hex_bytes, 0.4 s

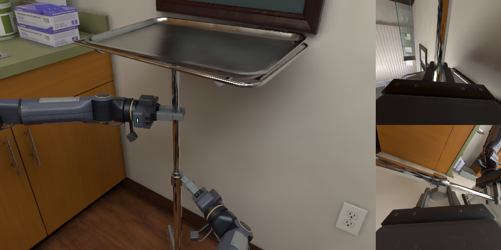R 2 649 731, -60 -15 79, -28 -88 -38, 41. L -20 412 753, 99 1 -14, 14 0 99, 21. Camera 1269, 0 51 86, 100 0 0

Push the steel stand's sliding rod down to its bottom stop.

800800801800800800B77BB87FE800800800800FEF
